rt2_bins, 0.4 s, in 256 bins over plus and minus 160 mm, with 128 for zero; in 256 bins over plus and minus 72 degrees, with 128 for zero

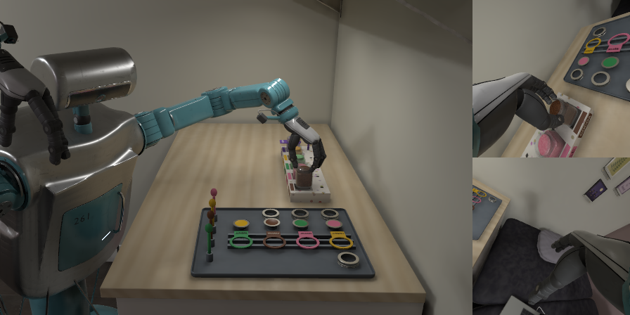R 445 -314 360, 0 0 -100, 100 0 0, 96, tips 15 -12 123, 21 106 124, 4 106 125. L 598 419 100, 0 0 -100, -100 -4 0, 34, tips 15 -22 124, 23 -72 125, 7 -72 125. Base. Camera 984 -692 566, -45 82 -36, 88 48 0

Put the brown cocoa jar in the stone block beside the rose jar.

0 128 128 128 128 128 128 0 128 128 128 128 128 128 128 128 128 128 128 117 128 128 125 202 128 128 128 128 128 128 128 128 128 128 128 128
